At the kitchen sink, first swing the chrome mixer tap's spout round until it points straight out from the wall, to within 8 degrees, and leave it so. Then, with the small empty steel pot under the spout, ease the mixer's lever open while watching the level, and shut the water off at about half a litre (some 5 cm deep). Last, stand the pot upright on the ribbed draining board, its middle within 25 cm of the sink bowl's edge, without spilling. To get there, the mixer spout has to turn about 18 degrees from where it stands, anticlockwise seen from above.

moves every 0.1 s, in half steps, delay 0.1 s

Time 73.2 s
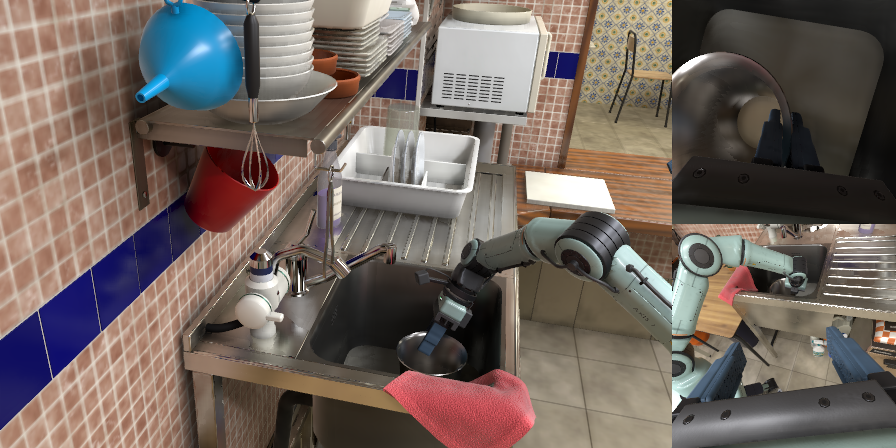C526 R675605531420557483483505598094e772584487 L552701520455588484516525595011e606612470

L421492538498542502500
L423500536500540502500
L435506531500534502500
L446514525500526500500
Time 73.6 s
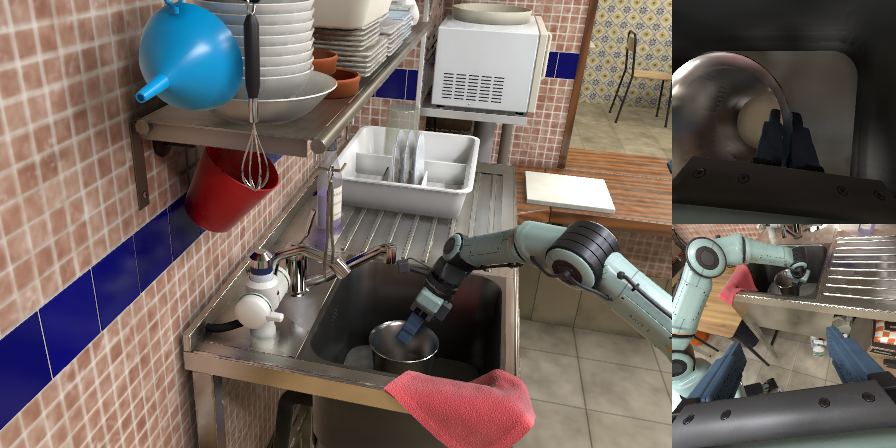C526 R675605531420557483483505598094e772584487 L540699525452588493535526590011e603617470

L460520520500520500500
L469524515498514500500
L477526510
L483524508498506502500
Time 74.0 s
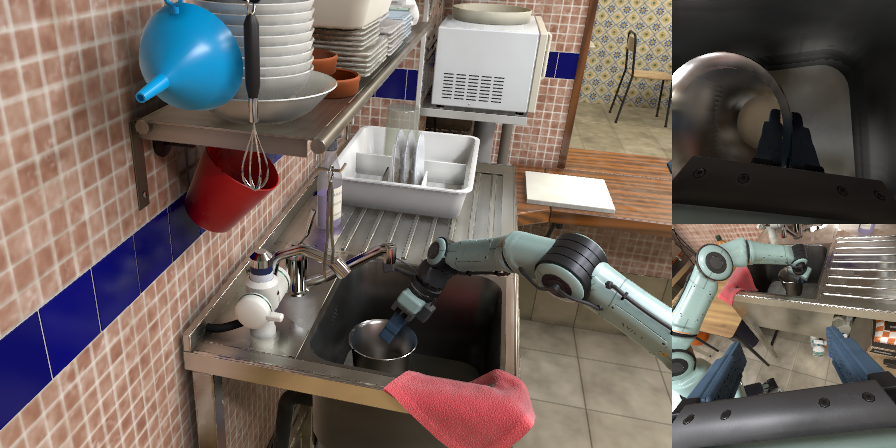C526 R675605531420557483483505598094e772584487 L532703529452588500547525585011e599624471

L488518505
L494510503
hold
hold
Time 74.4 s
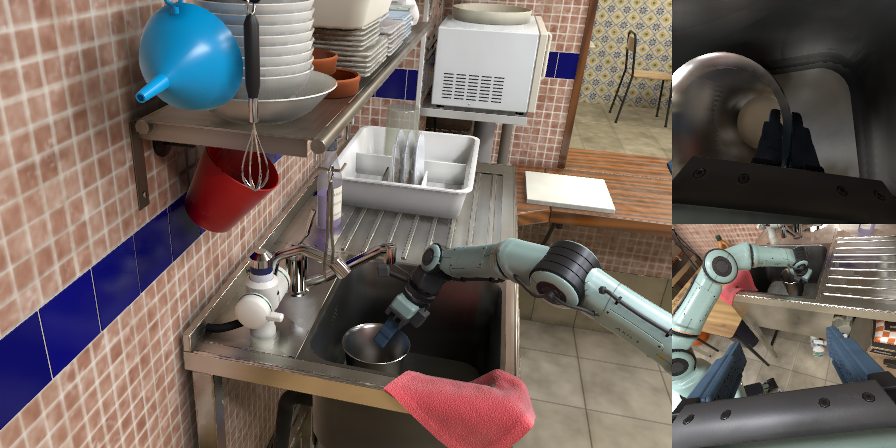C526 R675605531420557483483505598094e772584487 L531705530452587501548526584011e599627472

hold
hold
L500502498500500498533
hold
hold
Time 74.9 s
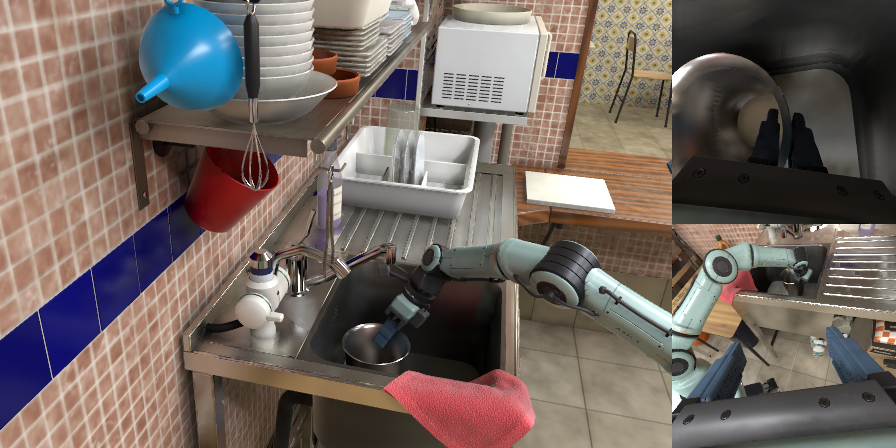C526 R675605531420557483483505598094e772584487 L531705530451587501548526584044e599627472

hold
L504490500
L508470501
L514440501
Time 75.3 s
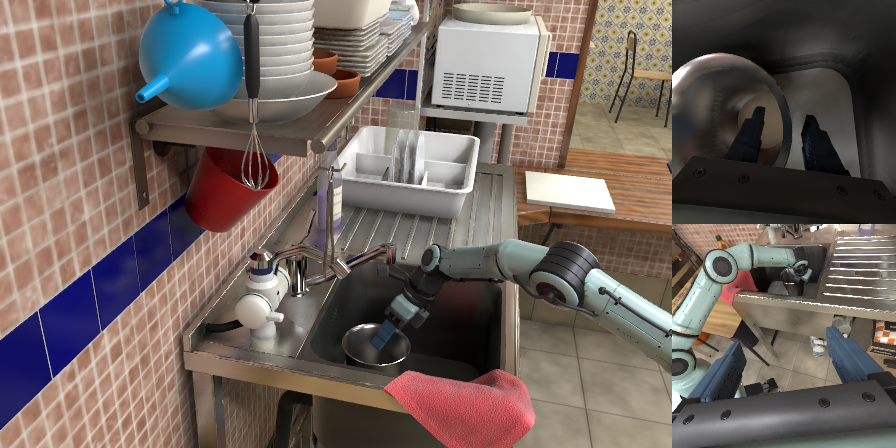C526 R675605531420557483483505598094e772584487 L531705530452588501548526584044e599626472

L524406502502498502500
L532382501509496505500
L540370502517492510500
L544370502526488516500
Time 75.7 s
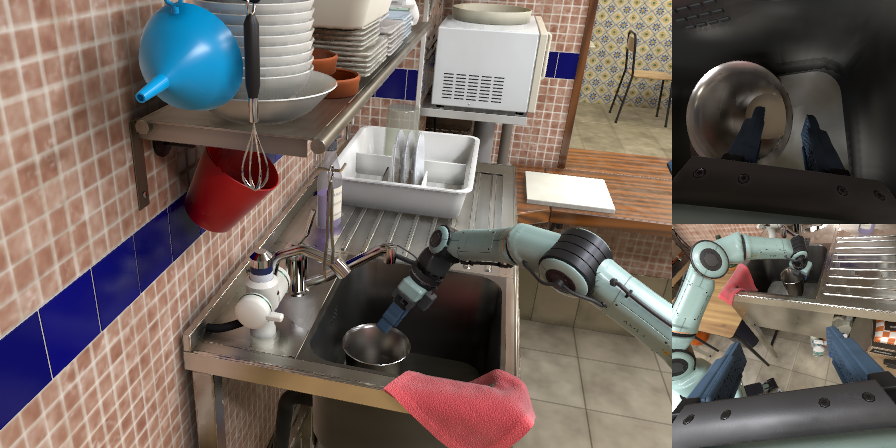C526 R675605531420557483483505598094e772584487 L535689530450587503546524585044e602616468

L547374503532486519500
L545380504536484521500
L538382502537486525500
L528382501537486527500
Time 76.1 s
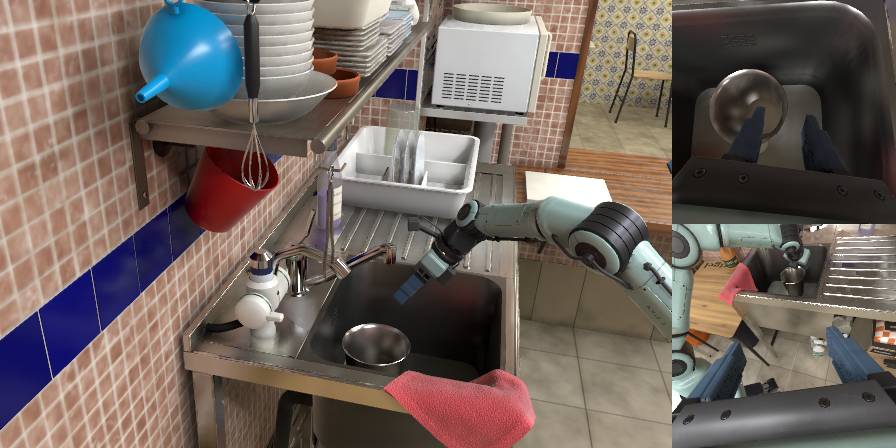C526 R675605531420557483483505598094e772584487 L541671530441579513538513592044e610601460

L518380500535490531500
L506380499532492535500
L494382499528496539500
L484386498522498542500
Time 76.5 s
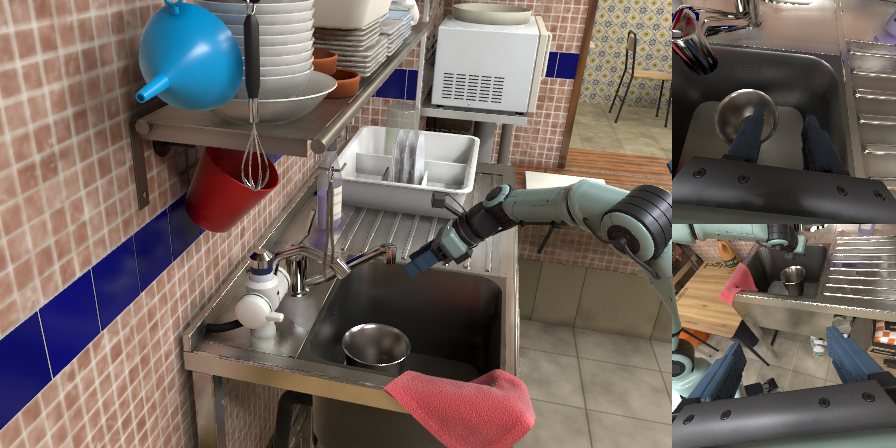C526 R675605531420557483483505598094e772584487 L544655530429567522532504595044e615594454

L472390497520500544500
L463392494516502545500
L453394493515504547500
L439396488515504547500
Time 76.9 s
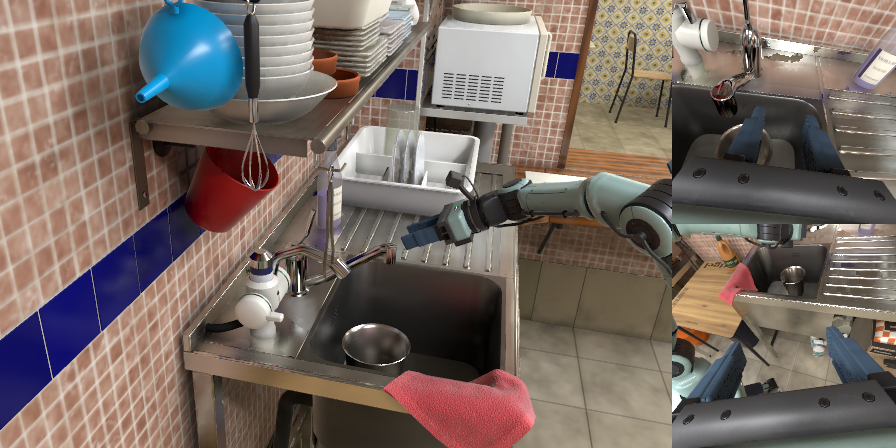C526 R675605531420557483483505598094e772584487 L539636530415544528532501595044e620589448

L416400484512504545500
L393414478512502539496
L373436474509502529500
L363464471
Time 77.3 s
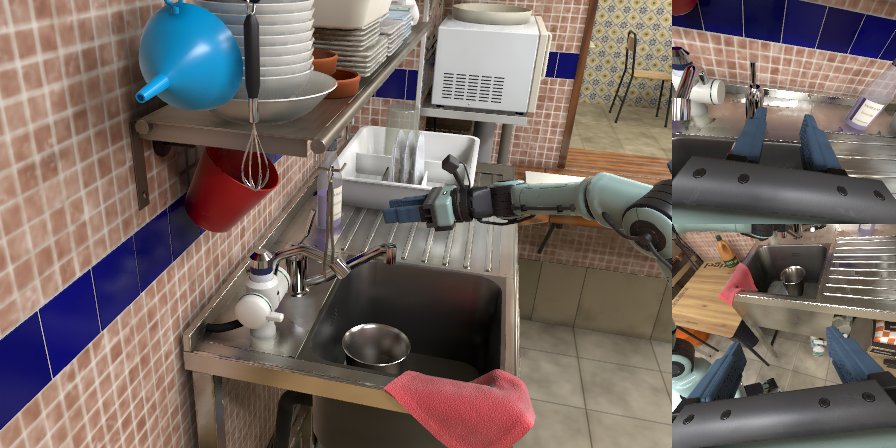C526 R675605531419557483483505598094e772584487 L525623527408523532533502594040e618590448

L363484471503500510500
L371498477501500506497
L388506485
L405514495
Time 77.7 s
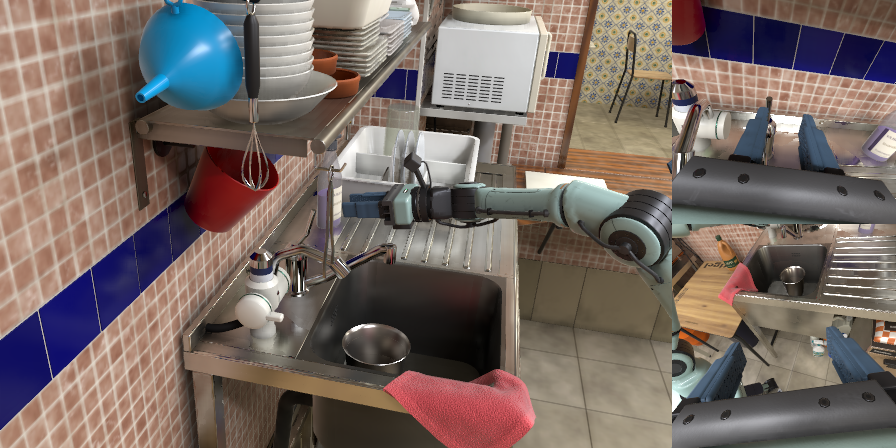C526 R675605531419557483483505598094e772584487 L505621523407519532533502594037e611596452

L418518506
L429520513500500500497
L437520514
L453516515
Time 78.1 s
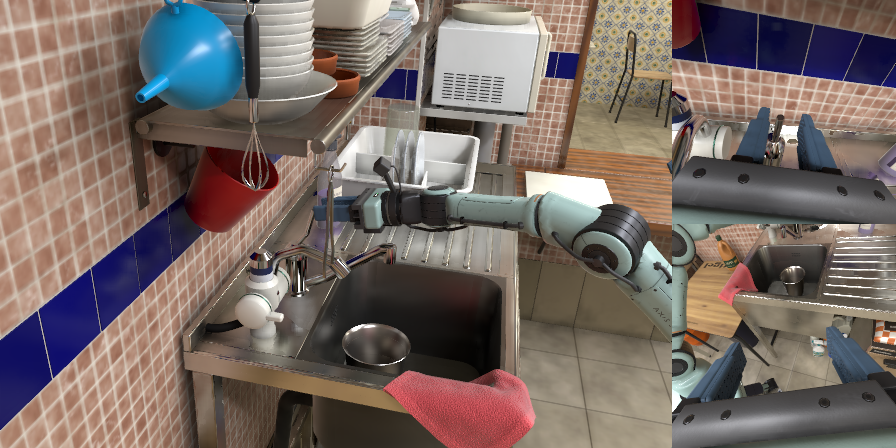C526 R675605531420557483483505598094e772584487 L494623524407519532533503594034e606603456

hold
L486504505
hold
L498500500500500500466
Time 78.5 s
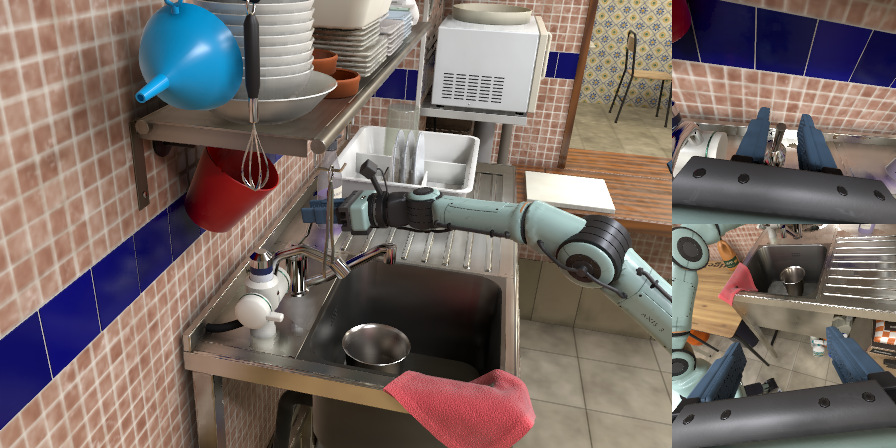C526 R675605531420557483483505598094e772584487 L490625526407519532533503594034e603609460

L500500500
hold
hold
hold
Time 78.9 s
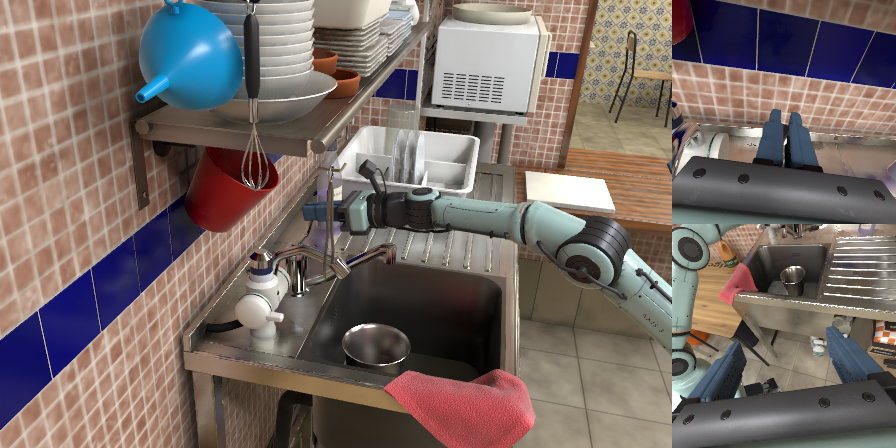C526 R675605531420557483483505598094e772584487 L489625525407519532533502594010e602609460

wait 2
L499498506500502500500
L493496509
L485494512502502500500
L477492514
L469490515504502502500
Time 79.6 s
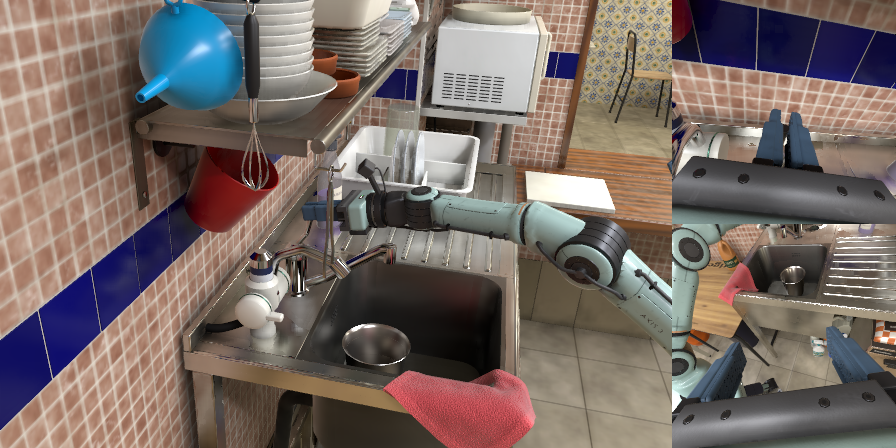C526 R675605531419557483483505598094e772584487 L488625525407520532533502594010e601611460

L467492515
L471494515502502502500
L475496515502502502500
hold
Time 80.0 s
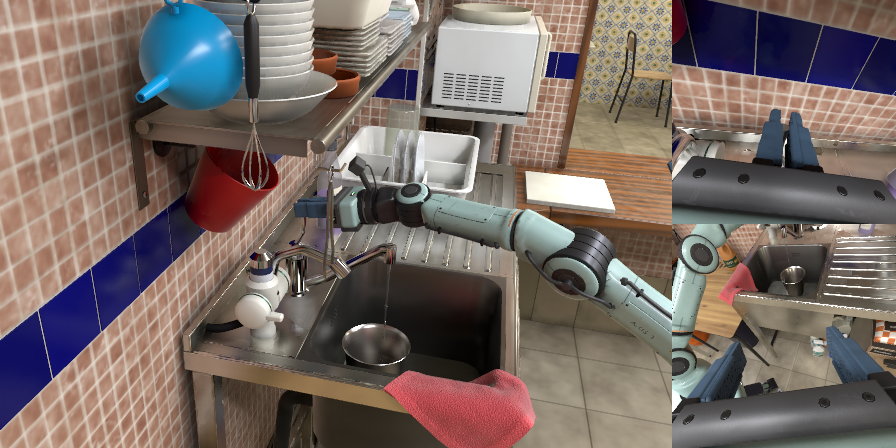C526 R675605531420557483483505598094e772584487 L484624526408520533533500594010e598617462

hold
hold
hold
hold
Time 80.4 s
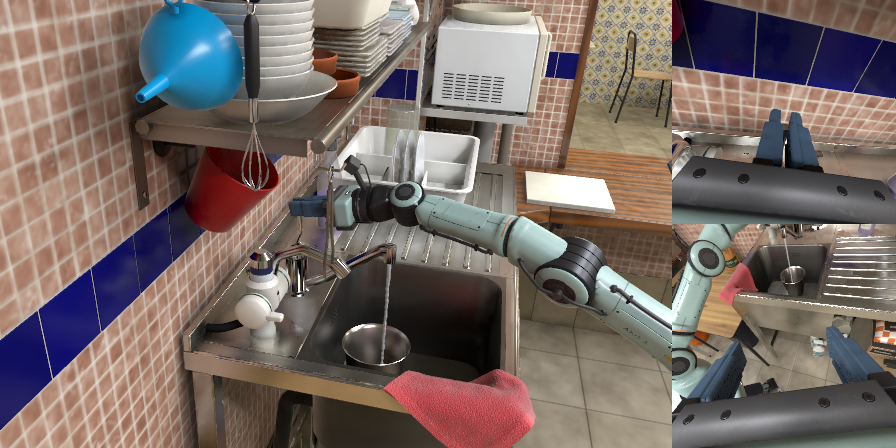C526 R675605531419557483483505598094e772584487 L483623527408520533534500594010e597621464

hold
hold
hold
hold
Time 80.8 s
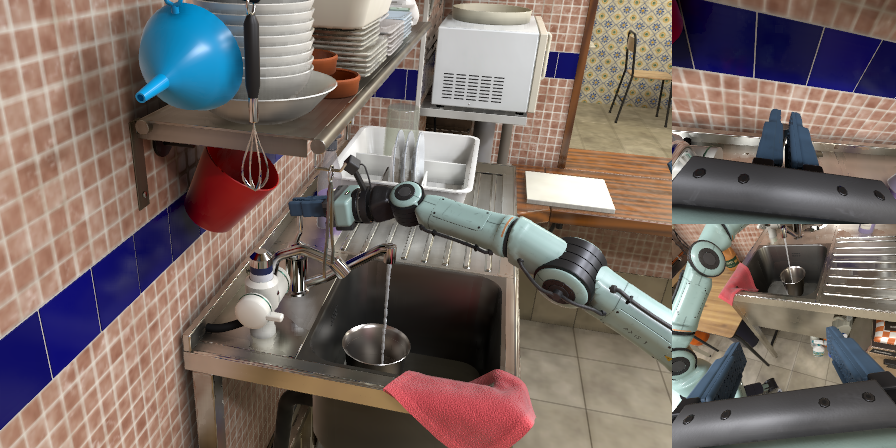C526 R675605531420557483483505598094e772584487 L482623527408520533534500594010e597621464

hold
hold
hold
hold
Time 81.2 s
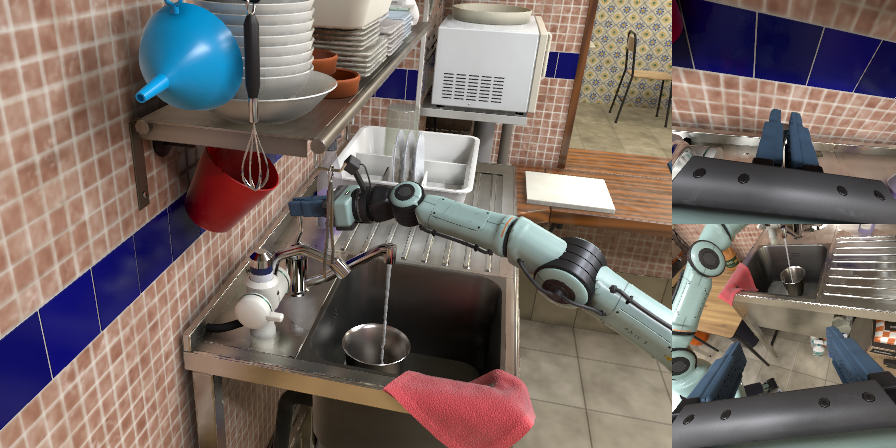C526 R675605531420557483483505598094e772584487 L482623527408520533534500594010e597621464

hold
hold
hold
hold
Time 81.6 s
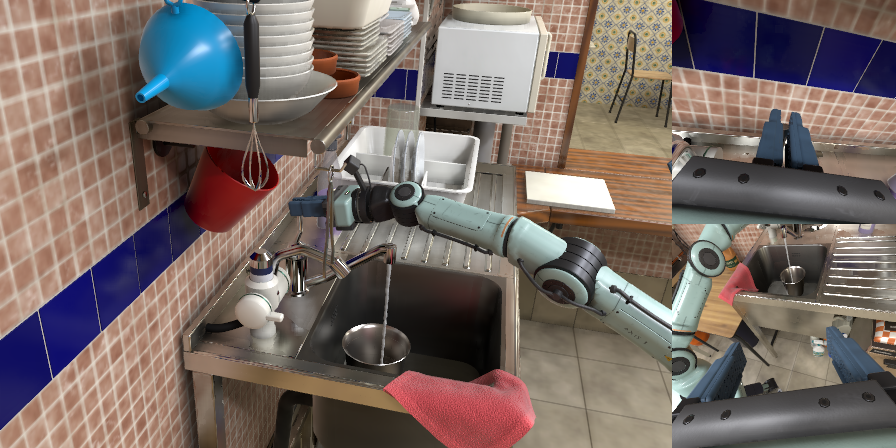C526 R675605531420557483483505598094e772584487 L482623527408520533534500594010e597621464

hold
hold
hold
hold
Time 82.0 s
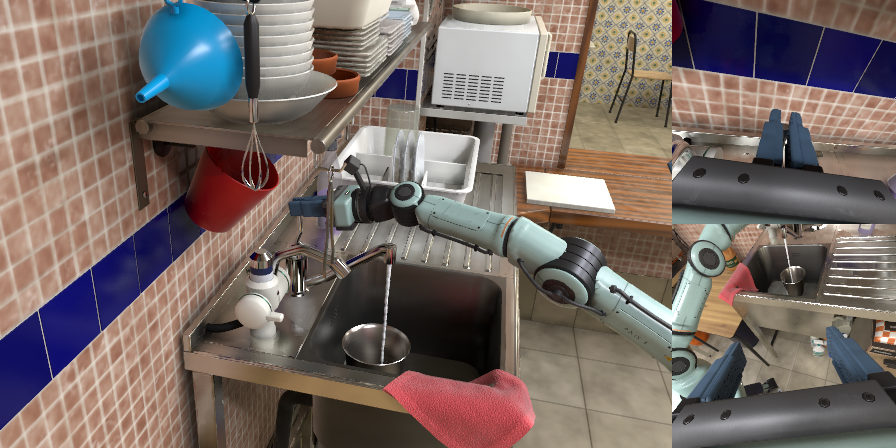C526 R675605531420557483483505598094e772584487 L482623527408520533534500594010e597621464

hold
hold
hold
hold
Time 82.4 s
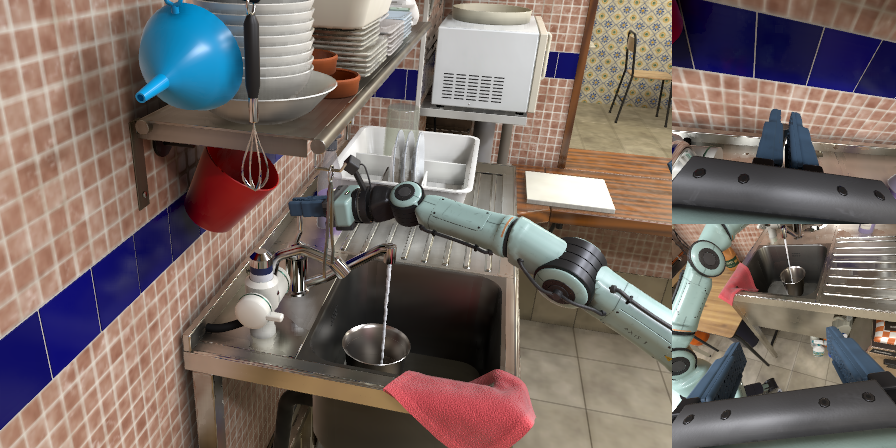C526 R675605531420557483483505598094e772584487 L482623527408520533534500594010e597621464

hold
hold
hold
hold
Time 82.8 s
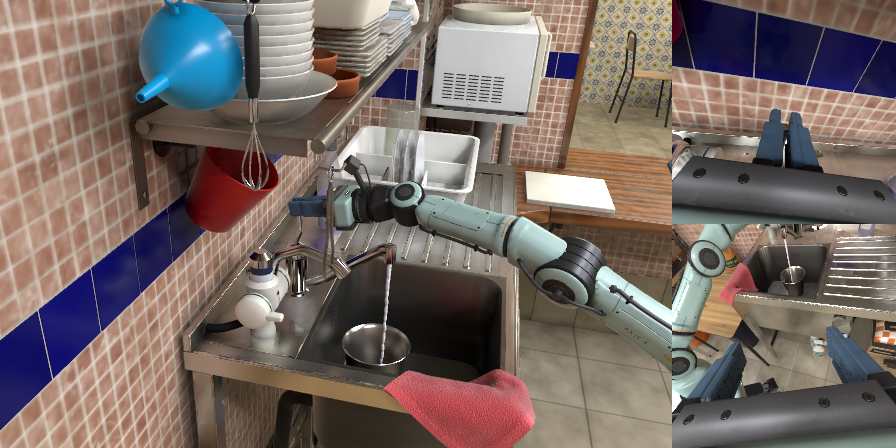C526 R675605531420557483483505598094e772584487 L482623527408520533534500594010e597621464

hold
hold
hold
hold
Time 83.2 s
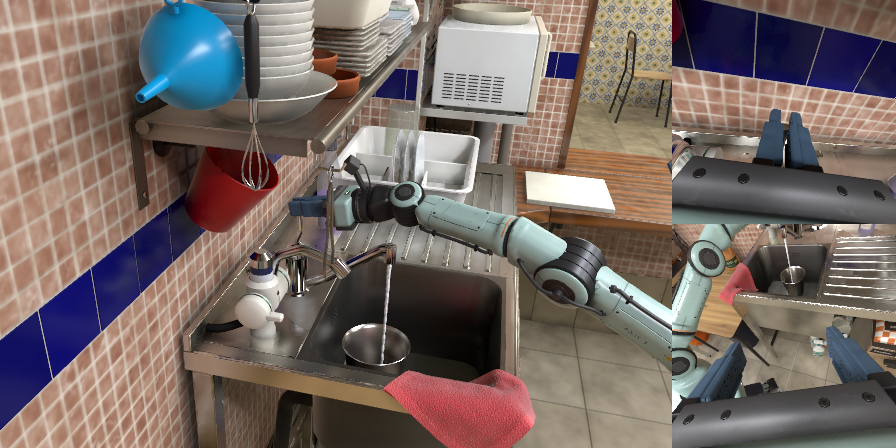C526 R675605531420557483483505598094e772584487 L482623527408520533534500594010e597621464

hold
hold
hold
hold
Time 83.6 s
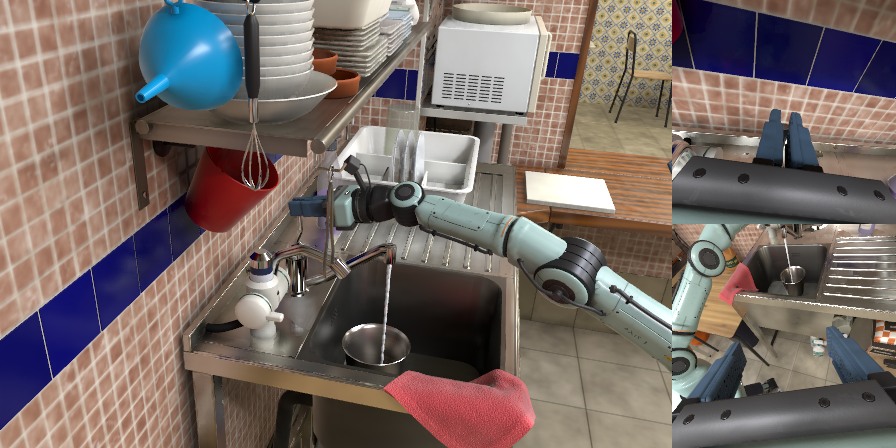C526 R675605531420557483483505598094e772584487 L482623527408520533534500594010e597621464

hold
hold
hold
hold
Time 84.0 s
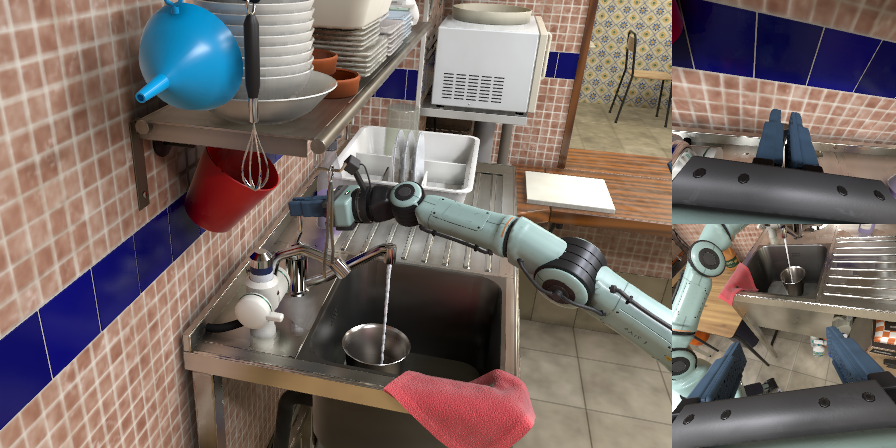C526 R675605531420557483483505598094e772584487 L482623527408520533534500594010e597621464

hold
hold
hold
hold
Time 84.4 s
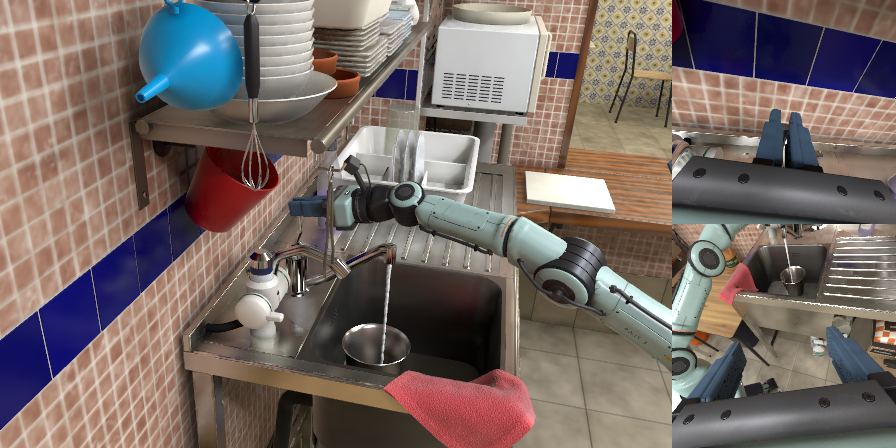C526 R675605531420557483483505598094e772584487 L482623527408520533534500594010e597621464

hold
hold
hold
hold
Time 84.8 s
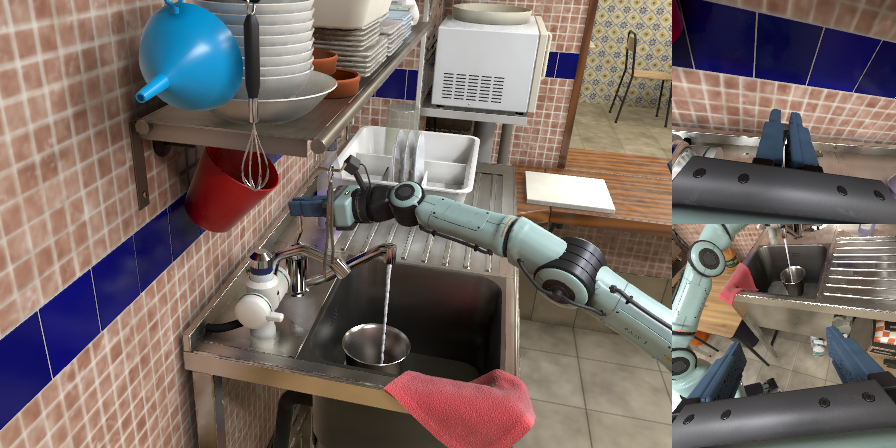C526 R675605531420557483483505598094e772584487 L482623527408520533534500594010e597621464

hold
hold
hold
hold
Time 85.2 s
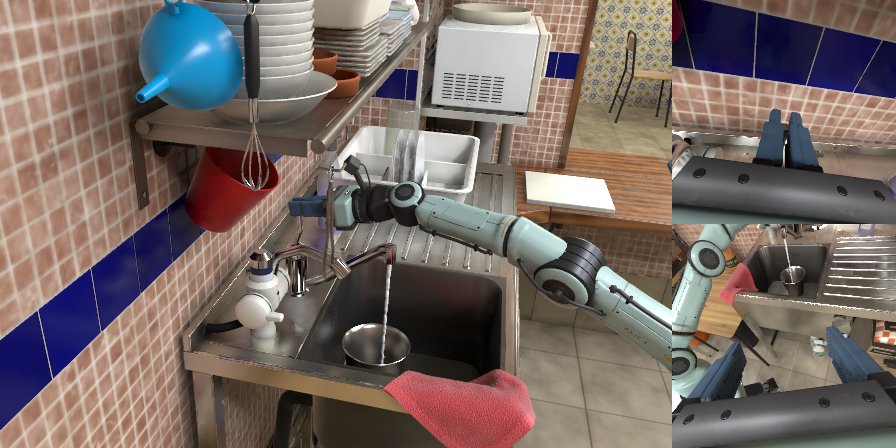C526 R675605531420557483483505598094e772584487 L482623527408520533534500594010e597621464

hold
hold
hold
hold
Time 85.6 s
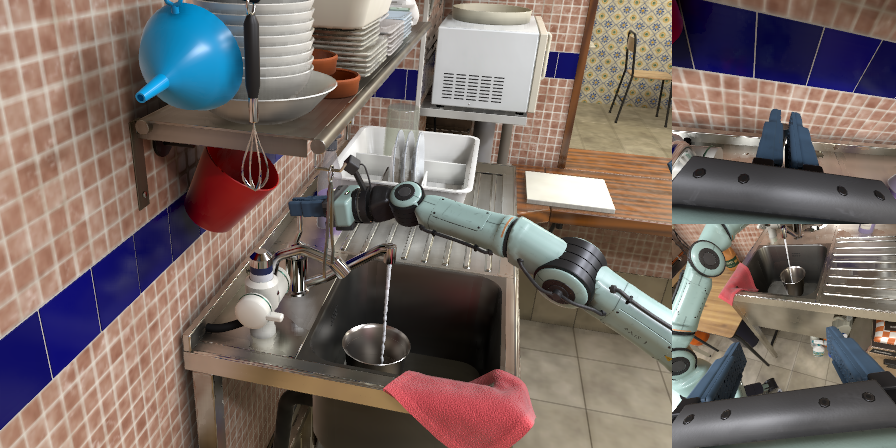C526 R675605531420557483483505598094e772584487 L482623527408520533534500594010e597621464

hold
hold
hold
hold
